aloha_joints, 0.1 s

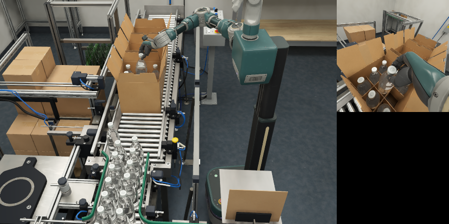R joints 76 68 -84 109 32 -85 126, 589 -373 365, 45 3 -89, 29 -95 11, 17, tips 17 33 123, 20 66 126, 4 63 124, -13 61 121, -28 63 109. Torso joints 833. Base. Camera 522 1422 1436, -3 -76 -65, -100 7 -3
[1.322, 1.191, -1.459, 1.908, 0.564, -1.476, 2.208, 0.18, 0.017, 0.033, 0.123, 0.020, 0.066, 0.126, 0.004, 0.063, 0.124, -0.013, 0.061, 0.121, -0.028, 0.063, 0.109, 0.833, 0.000, 0.000, 0.000]

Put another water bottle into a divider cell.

[1.312, 1.174, -1.461, 1.852, 0.609, -1.441, 2.170, 0.02, 0.019, 0.062, 0.111, 0.020, 0.042, 0.116, 0.004, 0.056, 0.121, -0.013, 0.062, 0.121, -0.028, 0.063, 0.109, 0.833, 0.000, 0.000, 0.000]
